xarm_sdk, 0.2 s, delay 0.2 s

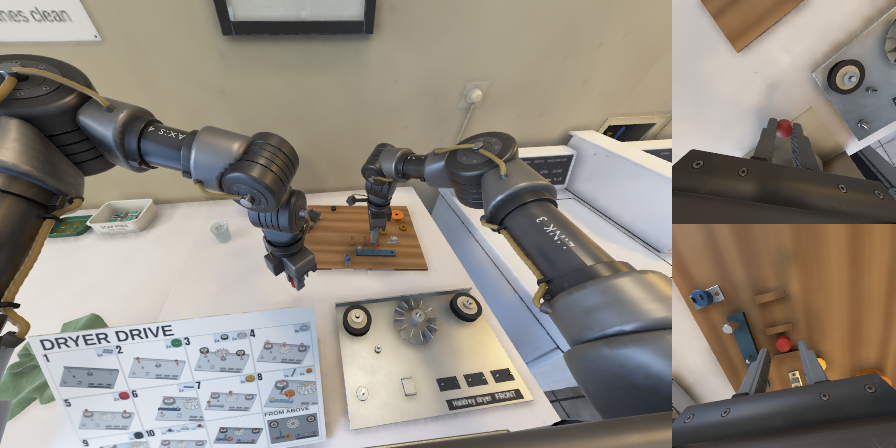R 654 -183 49, 0 0 -100, 99 -12 0, 39. L 416 59 171, 0 0 -100, -78 -63 0, 21. Base. Camera 132 -7 613, 72 -6 -69, -9 -100 0
right.set_servo_cartesian([653.5, -183.1, 48.6, 179.9, -0.2, 83.3])
right.set_gripper_position(299)
left.set_servo_cartesian([415.9, 58.8, 171.5, 179.8, 0.0, -50.9])
left.set_gripper_position(160)
base.move(0.0, 0.0, 0.0)

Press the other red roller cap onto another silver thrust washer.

right.set_servo_cartesian([654.1, -180.6, 29.5, 179.9, 0.0, 83.4])
left.set_servo_cartesian([416.0, 58.8, 171.5, 179.8, 0.0, -50.9])
left.set_gripper_position(83)
base.move(0.2, 0.0, 0.0)
